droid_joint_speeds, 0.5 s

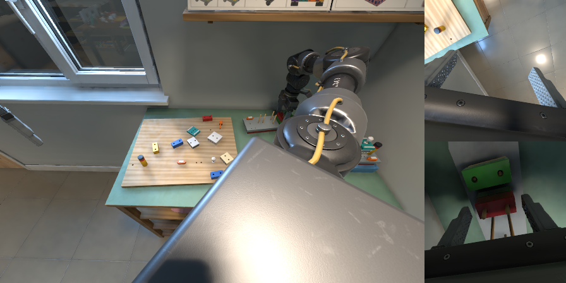R joints 87 93 -113 55 -68 15 9, 210 -825 84, 0 0 -100, -71 70 0, 76. L joints 147 -5 -143 93 -28 54 -169, 518 57 411, 0 0 -100, 0 100 0, 110. Torso joints 831. Base. Head -52 50. Camera 98 -61 662, 39 -50 -77, -79 -62 0

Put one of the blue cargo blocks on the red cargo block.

[-0.14, 0.26, 0.61, 0.83, -0.25, -0.28, 0.13, 0.31, 0.00, 0.00, 0.00, -0.01, -0.01, 0.01, -0.01, 0.00, -0.005, 0.000, 0.000, 0.000, 0.00, 0.00]
